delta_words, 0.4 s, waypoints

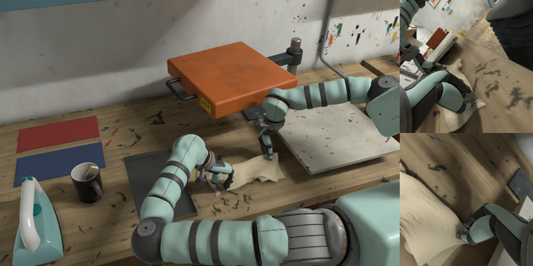R 216 809 917, 17 85 -50, -27 53 80, 1, tips 14 28 105, 18 42 106, 3 43 106. L 62 820 791, 2 100 0, -92 1 -40, 3, tips 13 -30 103, 18 -44 104, 3 -47 104. Camera 832, -1 61 79, 100 1 0

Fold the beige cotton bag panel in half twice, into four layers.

R right 0 close 1t499503499i500498499m500499500 L up 12 close 3t500498500i500501500m500502500
